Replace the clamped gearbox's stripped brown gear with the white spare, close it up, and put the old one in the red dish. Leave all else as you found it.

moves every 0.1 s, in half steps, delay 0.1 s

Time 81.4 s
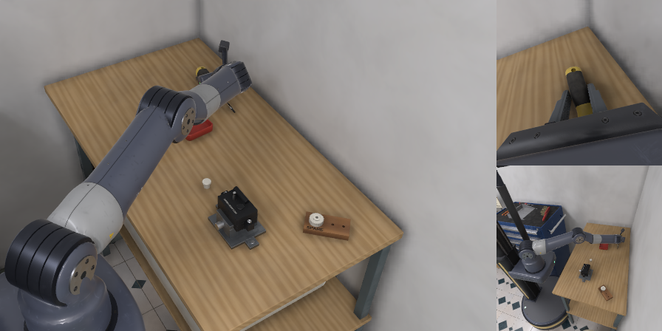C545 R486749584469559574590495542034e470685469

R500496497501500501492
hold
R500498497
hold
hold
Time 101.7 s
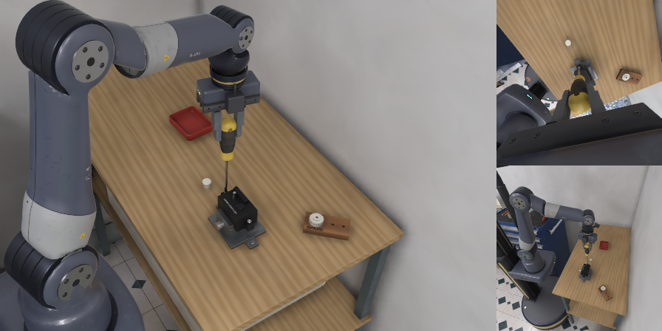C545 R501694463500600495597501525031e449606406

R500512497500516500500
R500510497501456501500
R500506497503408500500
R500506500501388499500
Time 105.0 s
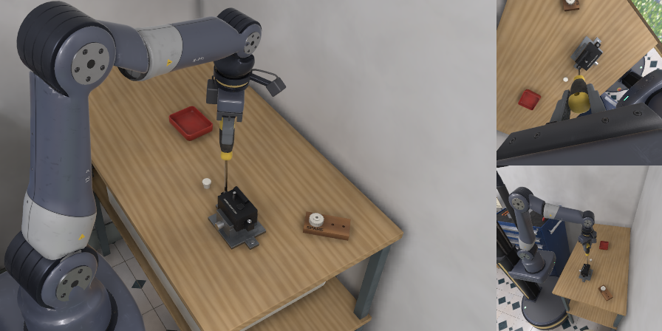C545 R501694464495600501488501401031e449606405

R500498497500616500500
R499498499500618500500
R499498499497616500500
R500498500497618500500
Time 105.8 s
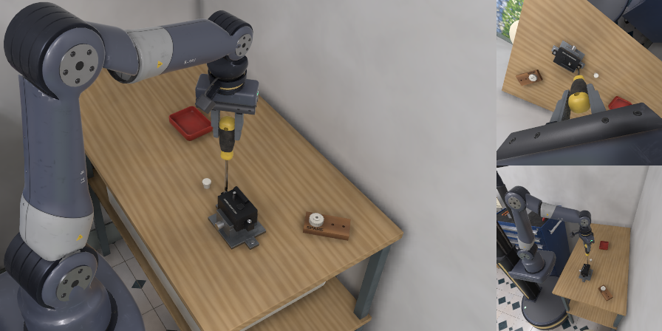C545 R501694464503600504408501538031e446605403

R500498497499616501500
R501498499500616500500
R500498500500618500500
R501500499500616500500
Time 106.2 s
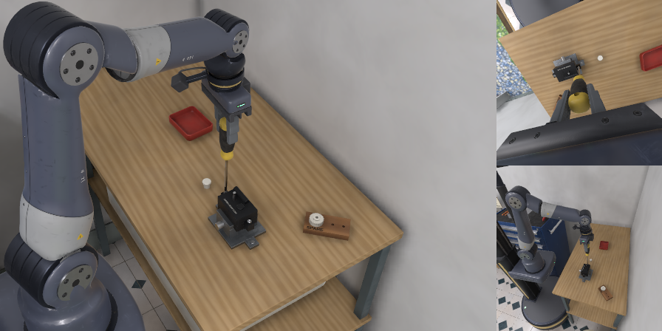C545 R501694464504600501460500592031e446605403

R501500499499616499500
R500498497500616500500
R499498499500616500500
R500498497500618500500
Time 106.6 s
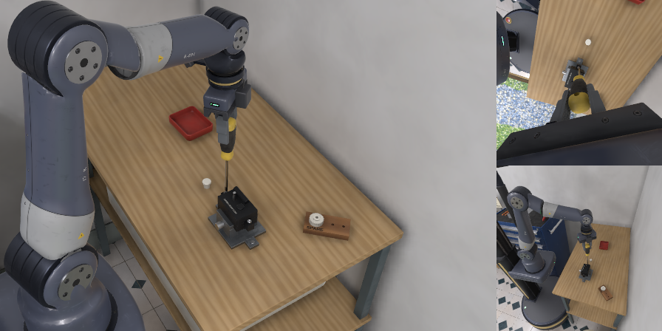C545 R501694463504600497553500585031e447606405

R501498499499618501500
R500498497499616501500
R500500500499608499500
R499508499499568499500
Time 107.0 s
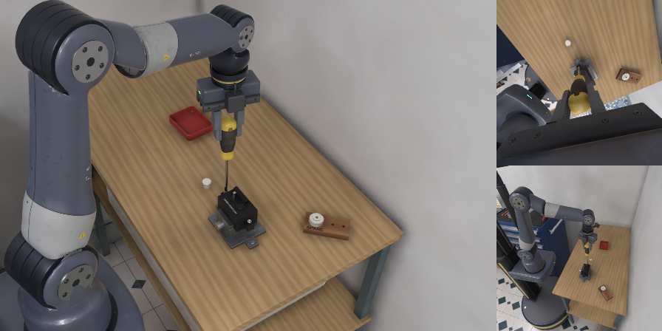C545 R501694463500600495597501524031e449606406

R500514497500516500500
R500510497501456501500
R501506499503408500500
R500506500501386499500
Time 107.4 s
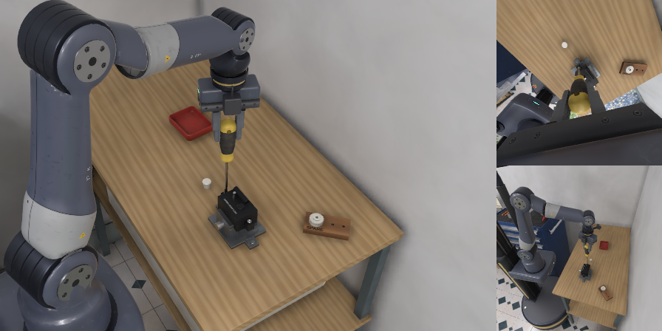C545 R501695463500600495596501527031e449607407

R500506500501380499500
R500506500503382500500
R501506499503380500500
R500506500503380500500
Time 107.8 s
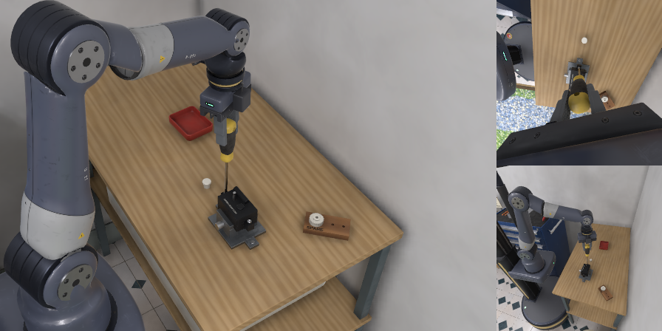C545 R501695463504600497542501591031e448606405

R500506500503380500500
R500506500503382500500
R500506500503382500500
R500506500503380500500
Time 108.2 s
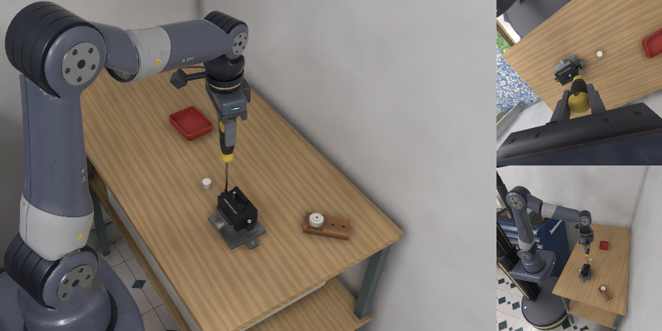C545 R501695463504600501457501590031e447606404

R500506500503380500500
R500506500503380500500
R499506501501382499500
R499506501500380500500
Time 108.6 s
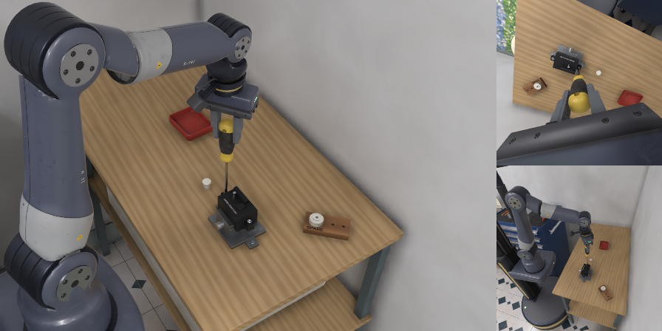C545 R501695463502600504401501515031e447605403

R500506500501378501500
R501506499501382501500
R499506499503384500500
R499506499503380500500
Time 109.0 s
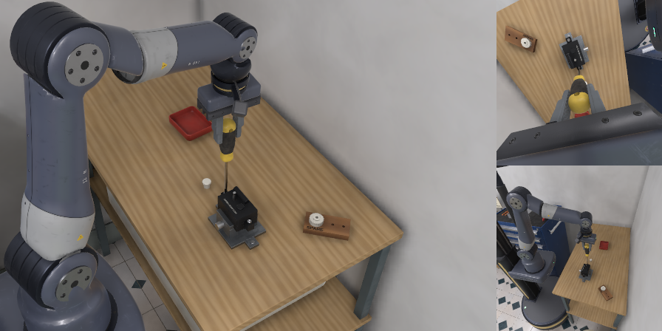C545 R501695463498600504425501433031e448606404

R500506500501380501500
R500506500501382501500
R500506500501388501500
R499506499503430500500
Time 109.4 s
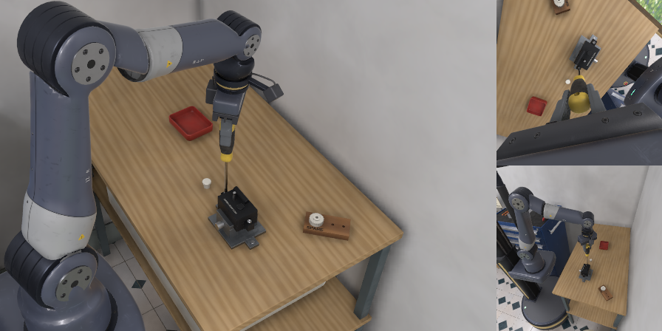C545 R501695463495600501491500400031e450606405

R499506499503472500500
hold
R500506500500498500500
hold
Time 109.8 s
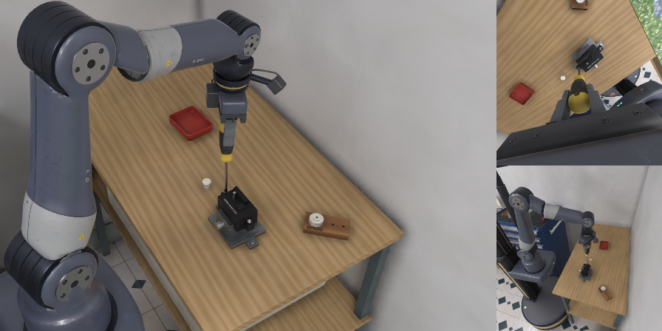C545 R501695463496600500512501401031e450606406

hold
R501498499
R501490499501506501500
R500490497500546500500
R499494499500592500500
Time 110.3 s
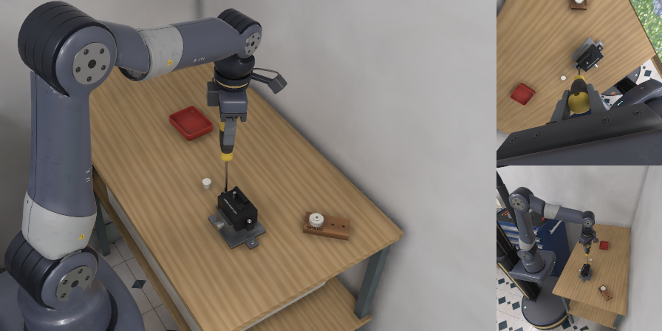C545 R501694463495600500506501400031e450607405

R499498499500612500500
R500498500500616500500
R500498500500616500500
R499498499499616501500
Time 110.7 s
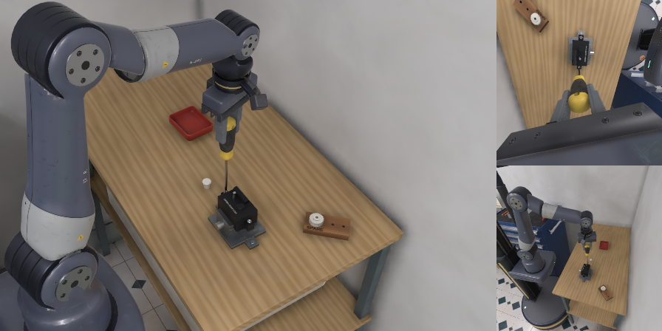C545 R501694463497600504431501428031e448606404

R500498497499618501500
R501500499497618500500
R500500500499616499500
R499500499500616500500
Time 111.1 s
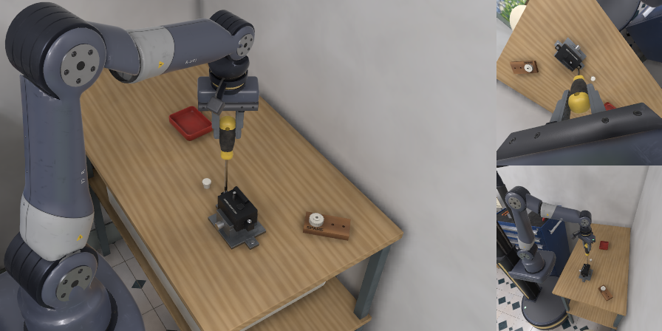C545 R501694463501600504400501507031e447605403

R500498497500616500500
R501498499499618501500
R500500500499618501500
R500500497500616500500
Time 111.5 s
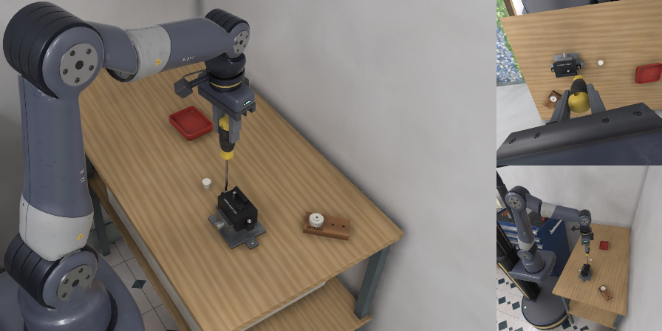C545 R501694464504600502441501580031e446605403

R500498497500618500500
R501498499500616500500
R500500500499616499500
R499498499499616499500
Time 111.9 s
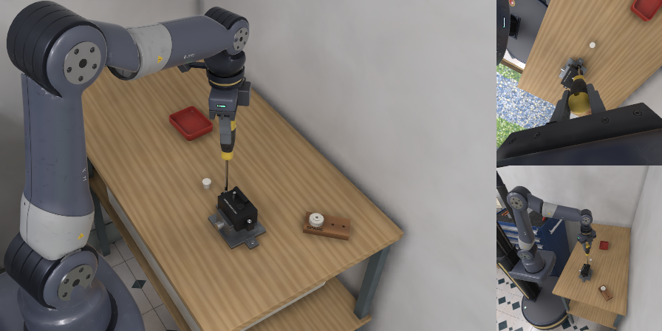C545 R501694463504600498524501597031e447606404

R500498497500616500500
R500498497500618500500
R501500499500616500500
R501500499500608500500
